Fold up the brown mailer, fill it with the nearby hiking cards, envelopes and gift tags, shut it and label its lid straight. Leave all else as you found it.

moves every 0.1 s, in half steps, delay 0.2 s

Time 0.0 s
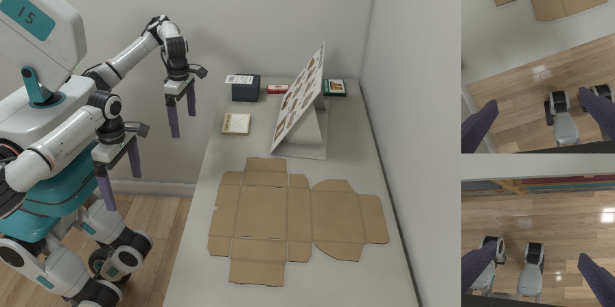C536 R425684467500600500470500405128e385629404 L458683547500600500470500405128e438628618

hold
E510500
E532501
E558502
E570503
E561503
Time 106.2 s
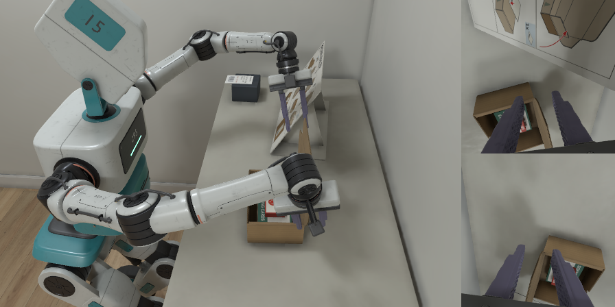C536 R543678428520589541402519506042e457636393 L549678529515589456598481494044e476634595

R498526546 L496524452
R499518532500502500460 L497520468500500500460
R499510516500502500460 L499512484500500500460
R500504504500500500460 L500504494500500500460
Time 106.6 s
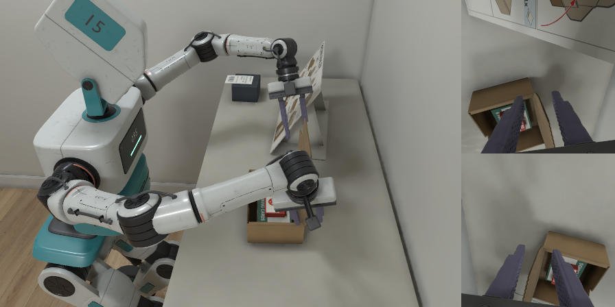C536 R543683437520589541402519506042e457637393 L548683520515589457598481494044e478635592

R500500500 L500500498500500500464
L500498500
R502498500500500500481
R502498500
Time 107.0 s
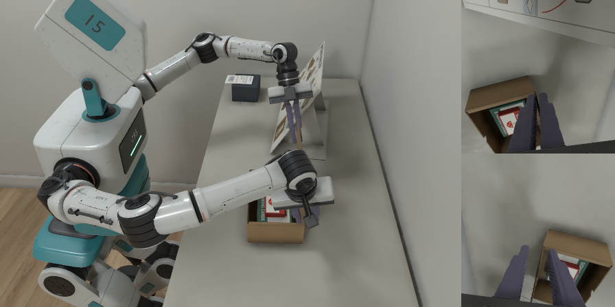C536 R543683438520589541402519506008e457638393 L548683519514589457598481494002e478635592

L500500500
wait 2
R498500500 L496500500
R490500500502506498500 L490500500498496500500
R482500501504514498500e473488471 L482502499496486500500
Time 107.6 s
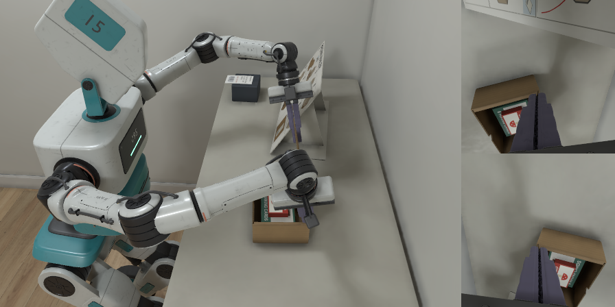C536 R543683438519589541402518506002e457638393 L548683519515589457598481494002e478635592

R472502505506534500500e454486456 L470504499494466502500
R462506509510554502500e440488446 L460506499490448504500e460478547
R459506515512566500500e434478452 L458508492488436504500e455462538
R463506519514570499500e439468466 L460508487486430501500e459456521
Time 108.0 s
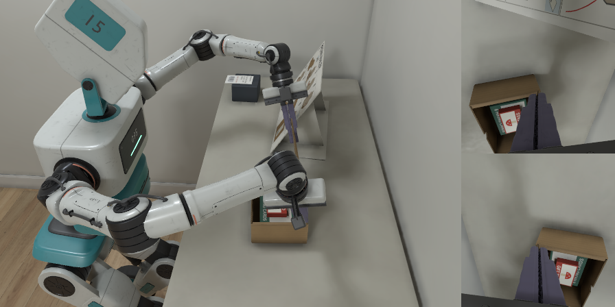C536 R538684438528588539405518526002e448635384 L543684519523588457597481513002e472632600

R467508523514570499500e453464484 L465508483486428501500
R471508527514570499500e470460501 L469508477486430501500
R475506531514570499500e485454517 L473508475486430501500
R479506533516568499500e501448534 L475506473486430499500
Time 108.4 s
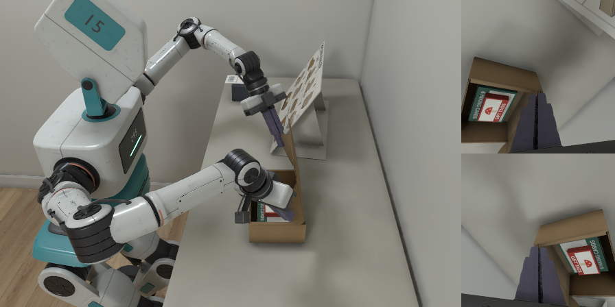C536 R530686443550583526437514576002e437628379 L534685515546582467573486567002e464622601

R483506535516568497500e514448547 L479508471486432499500e513458430
R485508533514566495500e526460551 L483508469484434495500e530486431
R489512534514560489500 L485512469484438489500e533494425
R489516528515552481500 L485514471485448483500e523486423
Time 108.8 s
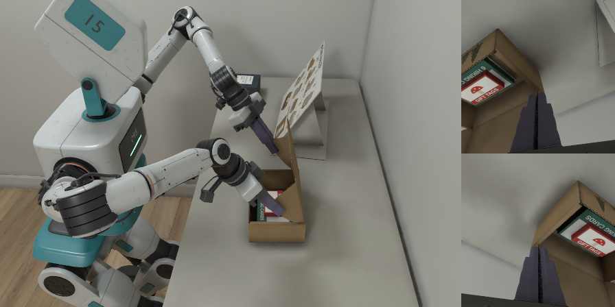C536 R526686449561579508478507597002e439617388 L530686510559579483535493593002e467613587

R487518520511536474500 L487518482487464476500
R488524510505520470500 L486524492491480470500
R488530504501508466500 L488528498495492464500
R488532500497502464500 L490528502497498462500
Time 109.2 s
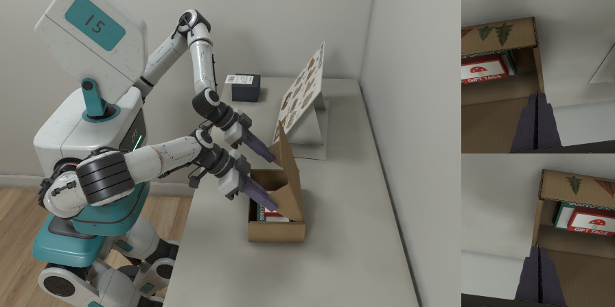C536 R524690454574567493511499599002e445614397 L527690505574568497502502600002e471611573

R490530496493496466500 L492526506501504464500
R494524496493492474518 L494520506505506472500e518516453
R498512498496496488500 L498510502503504486500e507506470
Le500500490
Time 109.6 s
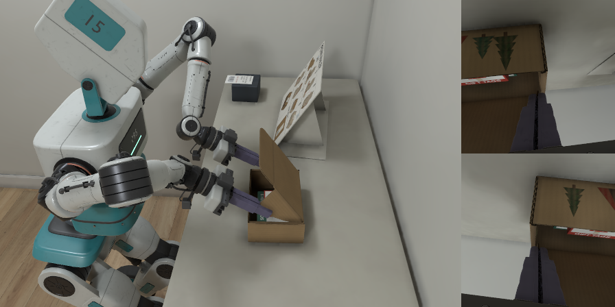C536 R521696454589545493509498600002e453622399 L524696506589545495504502600002e476615562

R500502500 L500500500500500500500
L500498500
hold
R490496500500500504500
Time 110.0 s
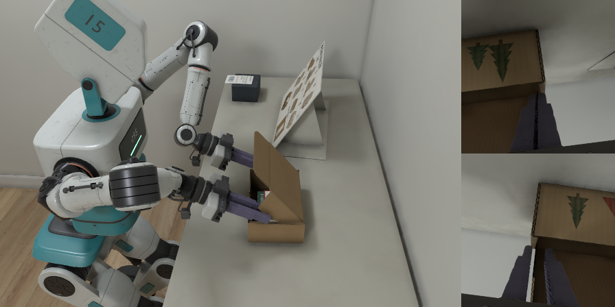C536 R521697454590542494508499600020e454622399 L524697506590543495505501600002e476615561

R464492501501500514500e474474493
R450484492497496524510e445456478
R461468473485488535500
R476456457477480541500
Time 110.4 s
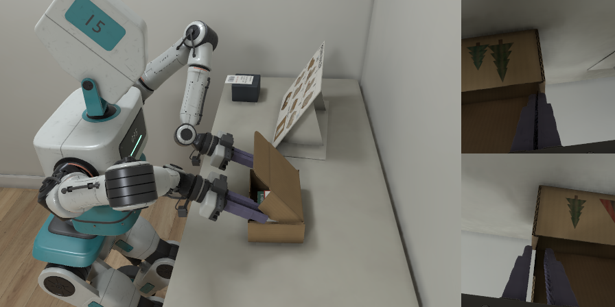C536 R515695453586551494507500600020e448617397 L524697506590543495505501600002e476615561

R487448460475474541530
R503444470473466533500
R515444479471460529500e473512473
R521446481467458527500e509534470
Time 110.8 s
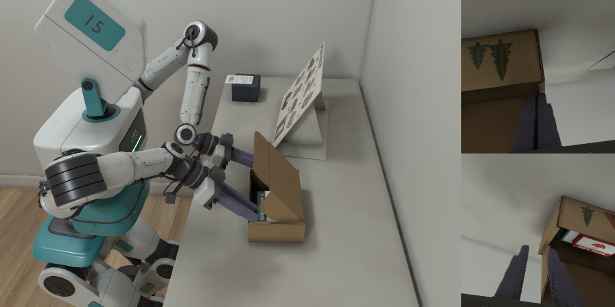C536 R512684445569572497485519597050e427609388 L524697506590543495505501600002e476615561

R529444485463450527500e535540481
R536438489461442525500e550532502
R540438497461438525500e561520524
R539442517459434525500e568500552
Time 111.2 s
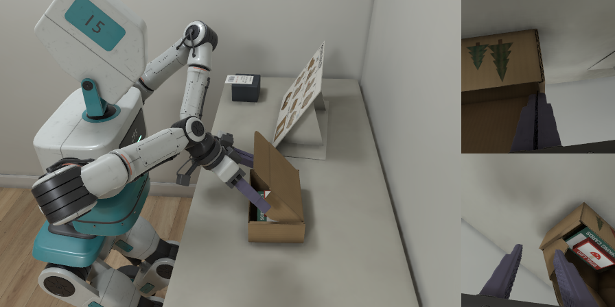C536 R518671442554584500447535577050e433616385 L524697506590543495505501600002e476615561

R534452549461434523500
R525472591467440517500
R516488613476448513500
R512496607482456509500
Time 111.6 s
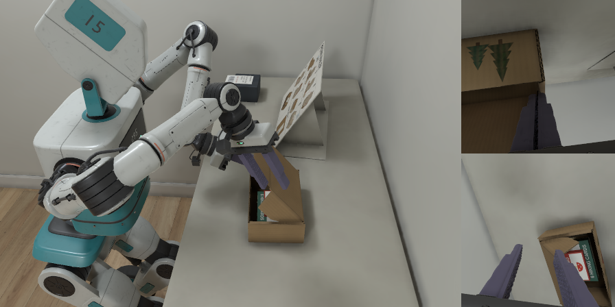C536 R525661449540592498416538538050e448614401 L524697506590543495505501600002e476615561

R509498578488466506500
R505498538494482502500
R502500510
hold
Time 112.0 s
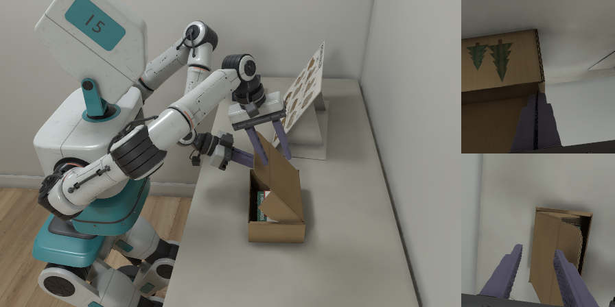C536 R527660470534594498406534506050e456613416 L524697506590543495505501600002e476615561

hold
R476510501500502502512
R452522502500502506500
R458534500502500510500e495500484
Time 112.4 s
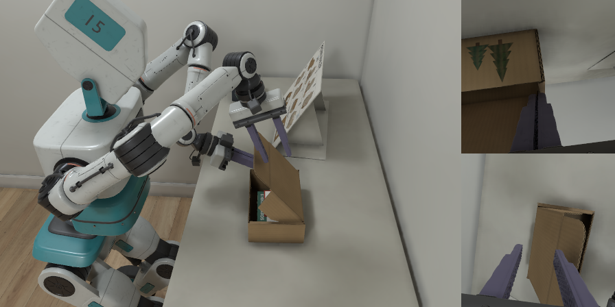C536 R526661470534594498406534506050e455613415 L524697506590543495505501600002e476615561

R476546501501498516500
R488556500501500518500
R496560500501500516495
R508556496500500510500
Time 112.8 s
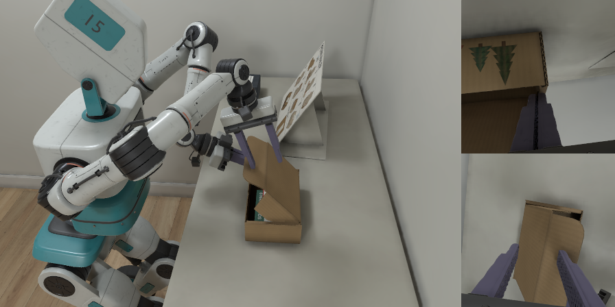C536 R519668471527596499404527506061e456615413 L524697505591541494506502600002e476615560

R518550497498500504484
R520540495
R520532497 L502496498500498500514
R514526497500500502500 L498496498
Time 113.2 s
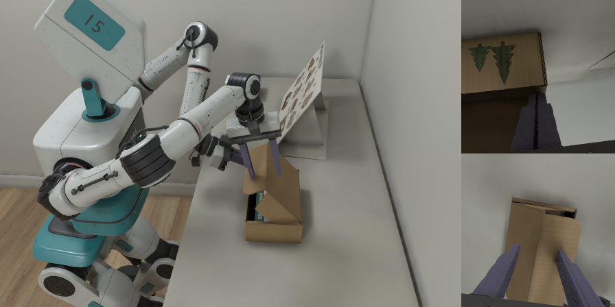C536 R521678471520598499402520507045e460619414 L524697506590542495505501600002e476615561

R508520498500500506500
R506512498 L498498500
L494498500498502502500
R504506498500500500497 L470502503501502520500
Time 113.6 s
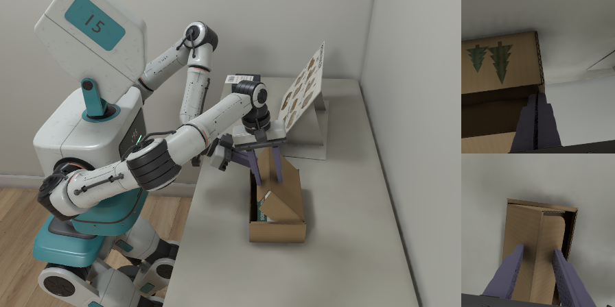C536 R522682470517598499402517506046e461621415 L524697506590543496505501600007e476615560

R502506498500500500496 L448500508505502540500
R498512500498500492509 L463488533518512545500e445456586
R494516500499500486500 L490474556531524541500e430458604
R490522500499502480500 L504466566535534533509e440490616
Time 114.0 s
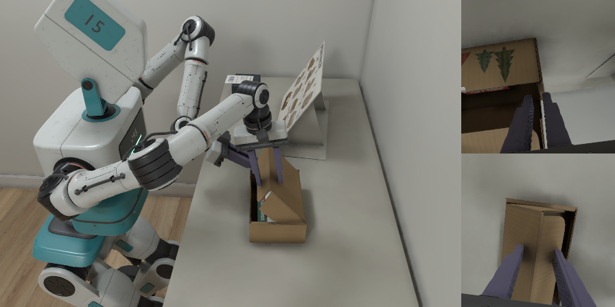C536 R522682470520598499402520506043e461621414 L517695509578562496509496600016e469609572

R486530499497502472500 L507462570537542521500e456526620
R486534499497500468500 L509464576540550513500e466550619
R488530500499500470500 L511464580542554510500e462550603
R488528500499500474500 L513464583542556510500e459546583
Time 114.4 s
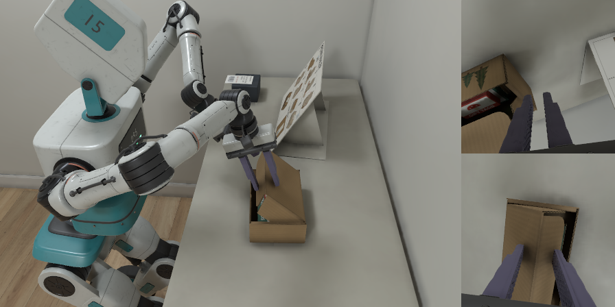C536 R520687471537593497407537506046e456619407 L517688522565576494536477591025e458612598

R490528500497500476500 L509464586546556510500e465552571
R492528500497500476500e492488504 L505464592548560512500e474560561
R488526500499500484518 L500470600544556510500e470558557
R482522499502500510500 L494478610536544503500
